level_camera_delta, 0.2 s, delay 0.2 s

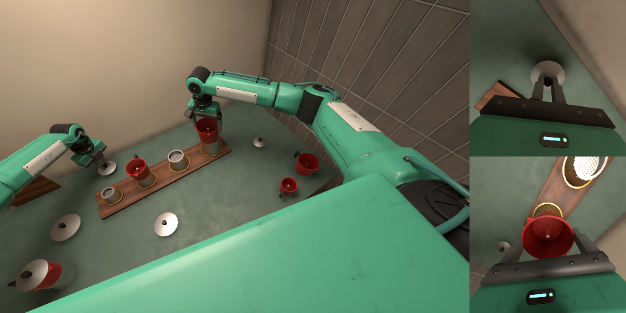R -114 550 537, 0 100 0, -97 0 24, 99. L -577 678 423, 0 100 1, 33 -1 94, 16. Base. Camera 719, 0 82 57, 100 0 0

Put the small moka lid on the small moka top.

R500508501500604500490 L527431491500500500491 B500500500
